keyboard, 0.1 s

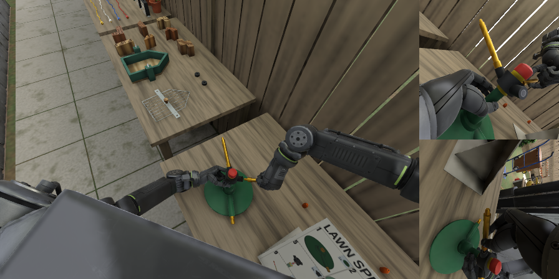R 163 584 231, -43 86 28, -11 26 -96, 1, tips 13 31 104, 13 50 105, 6 38 53, -9 35 47, -18 35 43. L 73 671 260, 86 4 -51, -51 1 -86, 16, tips 13 -25 104, 20 -53 105, 5 -54 105, -9 -36 47, -18 -35 43. Base. Camera 770, 0 83 56, 100 0 0

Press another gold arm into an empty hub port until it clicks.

R> a1 x1 L> x15
